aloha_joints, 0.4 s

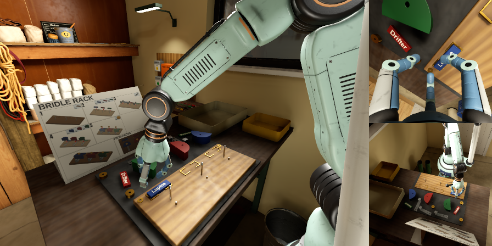R joints -37 6 117 -13 36 -151, 358 265 81, 19 13 -97, -94 -26 -22, 47, tips 0 -33 148, 26 16 146, -27 15 146. Torso joints 132. Base. Camera -48 410 446, 75 -52 -41, -56 -83 0
[-0.646, 0.100, 2.036, -0.226, 0.622, -2.631, 0.33, 0.000, -0.033, 0.148, 0.026, 0.016, 0.146, -0.027, 0.015, 0.146, 0.132, 0.000, 0.000, 0.000]

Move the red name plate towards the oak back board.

[-0.623, 0.357, 1.598, -0.157, 0.895, -2.848, 0.32, 0.000, -0.031, 0.147, 0.027, 0.016, 0.146, -0.027, 0.015, 0.146, 0.132, 0.000, 0.000, 0.000]
